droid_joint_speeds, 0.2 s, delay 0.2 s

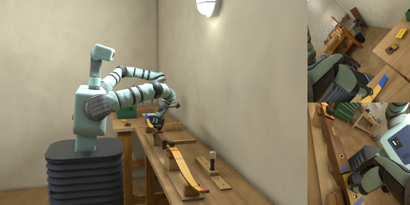R joints 114 8 -101 58 -89 130 -16, 412 55 138, 0 0 -100, -84 -55 0, 26, tips 12 20 104, 19 59 105, 3 59 106. L joints 116 83 -120 78 -119 149 -54, 410 476 218, 1 0 -100, 100 -1 1, 58, tips 13 -4 105, 17 -74 105, 3 -75 106. Torso joints 249. Base. Camera 88 -1504 583, 18 97 -18, 98 -19 -1

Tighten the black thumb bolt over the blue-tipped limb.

[-0.66, 0.72, 0.85, 0.92, 0.26, -1.46, 2.99, 0.85, 0.001, 0.008, -0.004, -0.001, -0.005, -0.001, 0.000, 0.000, 0.000, -0.01, 0.00, 0.01, 0.00, 0.01, -0.01, 0.01, 0.28, 0.000, 0.000, 0.000, 0.000, 0.000, 0.000, 0.000, 0.000, 0.000, 0.002, 0.000, 0.000, 0.00]
